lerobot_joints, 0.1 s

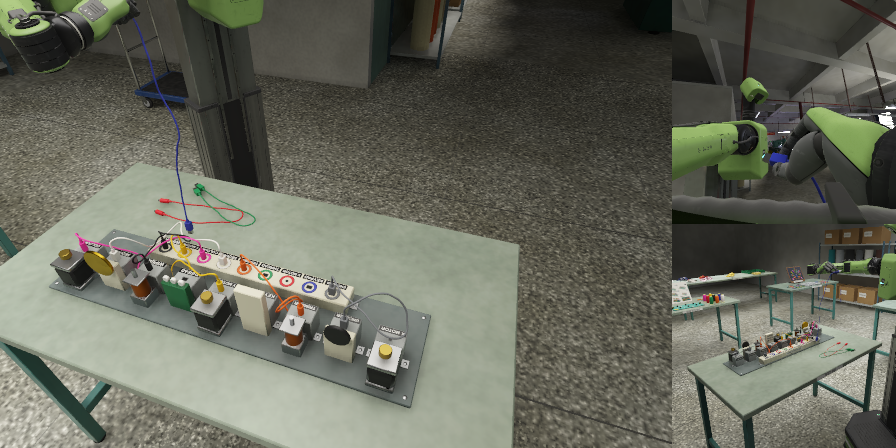R joints -1 84 88 114 127, 270 -356 568, -64 65 -41, 23 67 71, 3, tips 16 34 124, 16 60 125, 7 45 63, -10 43 56. Torso joints 865. Base. Camera 1269 -646 796, -57 49 -66, 66 75 -1
{"j1.pos": -0.8, "j2.pos": 84.2, "j3.pos": 88.1, "j4.pos": 113.9, "j5.pos": 127.0, "grip.pos": 3, "thumb_x.pos": 16.4, "thumb_y.pos": 34.0, "thumb_z.pos": 124.0, "index_x.pos": 15.7, "index_y.pos": 59.9, "index_z.pos": 124.8, "middle_x.pos": 6.6, "middle_y.pos": 44.7, "middle_z.pos": 62.7, "ring_x.pos": -10.0, "ring_y.pos": 43.1, "ring_z.pos": 55.7, "t1.pos": 865.5, "forward.pos": 0.0, "left.pos": 0.0, "turn_left.pos": 0.0}

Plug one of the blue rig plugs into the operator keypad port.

{"j1.pos": -1.0, "j2.pos": 84.4, "j3.pos": 87.2, "j4.pos": 113.9, "j5.pos": 126.9, "grip.pos": 0, "thumb_x.pos": 15.9, "thumb_y.pos": 41.2, "thumb_z.pos": 122.0, "index_x.pos": 16.7, "index_y.pos": 52.6, "index_z.pos": 122.6, "middle_x.pos": 6.5, "middle_y.pos": 44.8, "middle_z.pos": 62.8, "ring_x.pos": -10.0, "ring_y.pos": 43.2, "ring_z.pos": 55.7, "t1.pos": 865.5, "forward.pos": 0.2, "left.pos": 0.0, "turn_left.pos": 0.0}
